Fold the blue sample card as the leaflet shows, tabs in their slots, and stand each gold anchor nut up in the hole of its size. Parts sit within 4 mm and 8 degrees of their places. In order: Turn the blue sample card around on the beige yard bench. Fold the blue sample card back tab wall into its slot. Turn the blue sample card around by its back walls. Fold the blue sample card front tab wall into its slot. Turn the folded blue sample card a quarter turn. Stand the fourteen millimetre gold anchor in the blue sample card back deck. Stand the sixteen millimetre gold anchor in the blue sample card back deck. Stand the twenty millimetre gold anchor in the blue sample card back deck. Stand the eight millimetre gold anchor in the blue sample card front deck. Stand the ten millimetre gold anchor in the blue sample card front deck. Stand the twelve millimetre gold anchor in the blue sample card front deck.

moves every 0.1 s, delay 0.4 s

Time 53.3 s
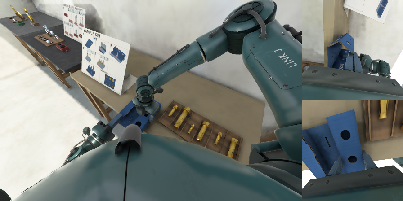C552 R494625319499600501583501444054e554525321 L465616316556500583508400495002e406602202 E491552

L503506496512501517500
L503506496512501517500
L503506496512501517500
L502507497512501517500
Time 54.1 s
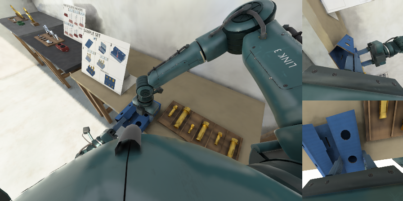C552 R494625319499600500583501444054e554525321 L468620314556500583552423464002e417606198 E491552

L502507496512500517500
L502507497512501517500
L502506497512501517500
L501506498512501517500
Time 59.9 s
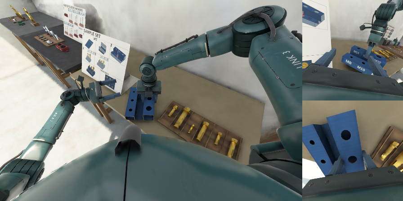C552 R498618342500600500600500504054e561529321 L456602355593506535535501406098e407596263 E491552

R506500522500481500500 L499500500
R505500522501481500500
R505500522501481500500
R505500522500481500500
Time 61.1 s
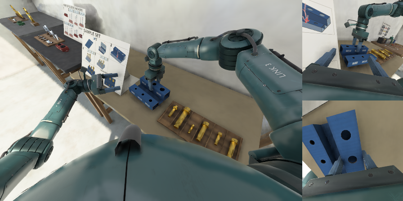C552 R505618370500600500565500576054e556539322 L456601360595507531531501405098e408593268 E491552

R501517502
R500511501
hold
hold
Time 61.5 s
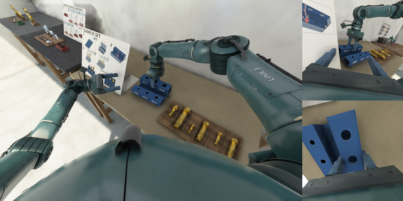C552 R506621376500600500551500586054e553543321 L456601360595507531531501405098e408593268 E491552

hold
R500502500501500500526
hold
hold
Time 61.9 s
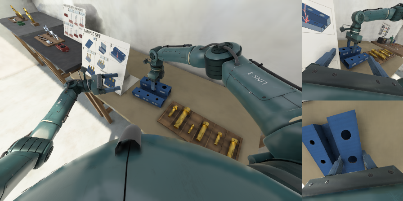C552 R507625376500600499549501587054e551546321 L456601360595507531531501405098e408593269 E491552

R500499500
R500499500
hold
R500492500
R500478500
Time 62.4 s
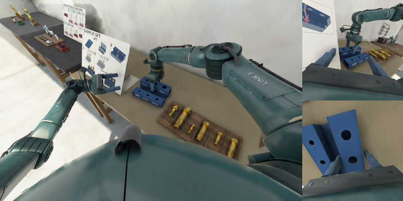C552 R507625376500600500549500587078e551546321 L456601360595507531531500405098e408593269 E491552

R503466497500502500496
R509462492499505499500e520472501 Le500501500
R517468483498510499500e527471500
R525479475497515498496
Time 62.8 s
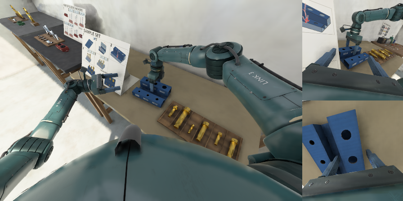C552 R507623376500600500549500587080e553544321 L456601360595507531531500405098e408593268 E491552

R531488470496519498500
R533491468496520498496
R533491467496520498500
R533491468496519498496e537485487
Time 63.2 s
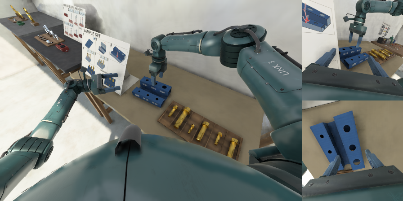C552 R510610373501600500555500583076e560535321 L456601360595507530531501405098e408593269 E491552

R533492468496520498500e536487485
R533493467496520498496e535488483
R533494466496520498500
R533494467496519498496
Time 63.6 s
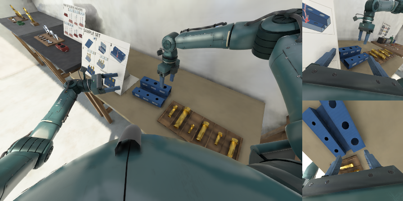C552 R523605360503600495576501565068e577528318 L456600360595507531531501405098e408593268 E491552

R534496466496520499500
R534498466496520499496
R535500465496519499500e539509469
R535502465496519499496e538513466
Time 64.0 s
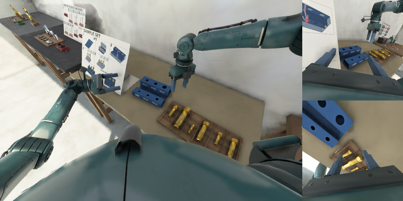C552 R537602347503599489591502541060e592523311 L456601360595507530531501405098e408593269 E491552

R536504465496519499500
R536505464495519500496
R536507463496520500500e534524452
R537510462496520500496
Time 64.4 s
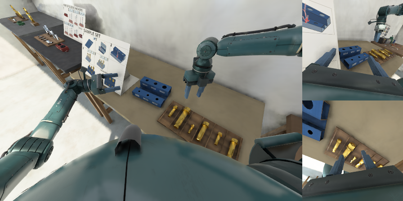C552 R551601332501599484599502514052e609524300 L456601360595507530531501405098e408593269 E491552

R539512461496519500500
R538512462496519501500
R537512462496519501500e513525435
R537512462496519500500
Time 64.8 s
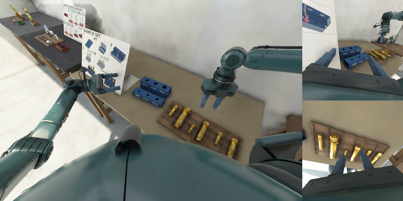C552 R568604316495598479598502482041e627534276 L456601360595507531531501405098e408593269 E491552

R533511466496517500500
R528509473497514500500
R518506482498509500500
R508503492
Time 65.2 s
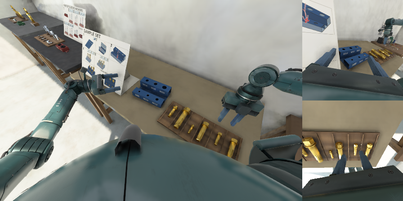C552 R582609302488596477591502459040e633541256 L456601360595507530531500405098e408593269 E491552

hold
hold
hold
hold
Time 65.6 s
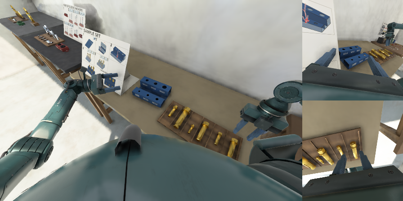C552 R593612290482595476581500441040e633547236 L456601360595507531531501405098e408593269 E491552

R497509497500500500494
R495518493
R494523491500501500494
R494522492500501500495
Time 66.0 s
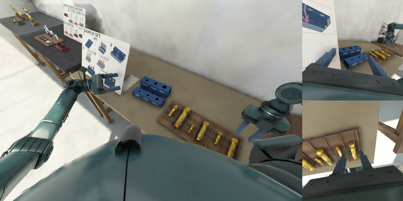C552 R594612290482595476581500441040e633547236 L456601360595507531531501405098e408593269 E491552

R495519494e502490507
R496516496e502489509
R497515497e502490509
R498514497e501492510
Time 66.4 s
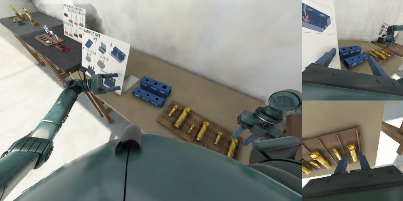C552 R592619287482595476580500440030e633546236 L456601360595507531531501405098e408593269 E491552

R499509498
hold
hold
R500500500500500500494
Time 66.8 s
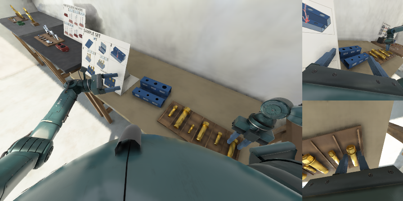C552 R590626285482595476580500440029e634543239 L456601360595507531531501405098e408593269 E491552

R500500500
R500500500500500500494
hold
R500500500500500500494
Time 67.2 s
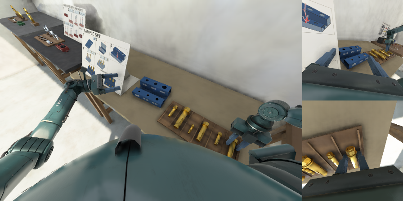C552 R590628285482595476580500440024e634542241 L456601360595507531531501405098e408593269 E491552

hold
R500500500500500500494
hold
hold
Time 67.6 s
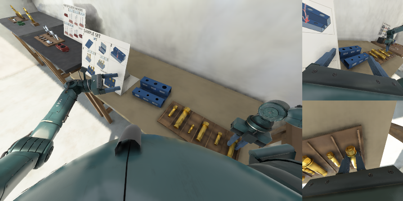C552 R590628285482595476580500440018e634542241 L456601360595507531531501405098e408593269 E491552

R501486501503499498500
R500472503507497496500
R496463507510496494500
R491463514510496493500
R485470528511496493500
R480479540511496493500
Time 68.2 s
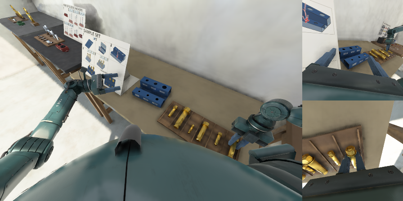C552 R590623286485597480581500442018e634542236 L456601360595507531531500405098e408593268 E491552

R473485545511496494500
R467488544511496494500
R463489540511496494500
R461489537511496494500
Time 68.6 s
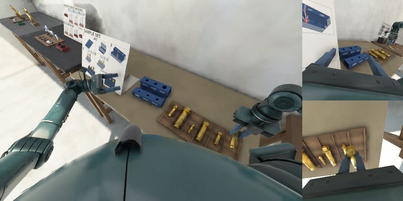C552 R586611294495600493584501446018e634542237 L456601360595507531531501405098e408593269 E491552

R458488534512496494500
R456488531513495494500e472489561
R456488532514495494500e466487559
R458488534515495493500
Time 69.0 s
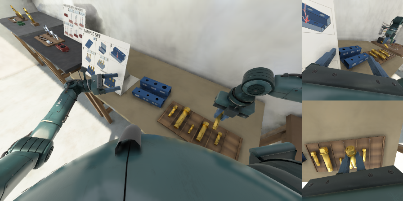C552 R570605313505599511587501452018e630539268 L456601360595507531531501405098e408593268 E491552

R460490536515495494500
R461492538514495494500
R461493540514496495500
R461494540515495495500e454495533
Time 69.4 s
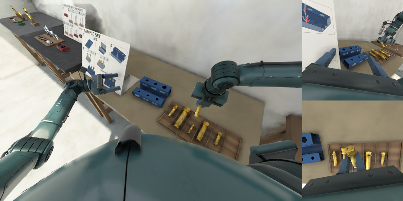C552 R552600327513594531591501458018e616534293 L456601360595507531531500405098e408593268 E491552

R461495540516495494500
R461495540517495494500
R461497540516495495500
R461498540517494495500
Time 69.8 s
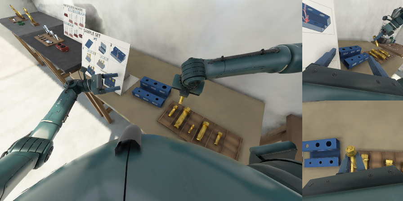C552 R537598341517586548593502463018e603533306 L456601360595507531531501405098e408593268 E491552

R461498539517494495500e457505513
R461498539517494495500e455505511
R461497540517494495500e455507508 Le501500500
R462498539517494495500e456509505
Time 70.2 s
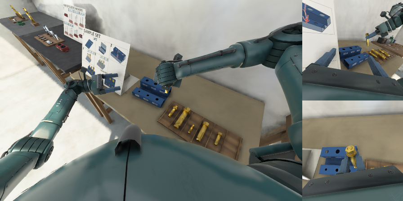C552 R519597359520569570596502471018e579535318 L456601360595507531531501405098e408593268 E491552

R465501535515495495500
R471502529513496496500
R482510518508497497500
R493516509504498498500
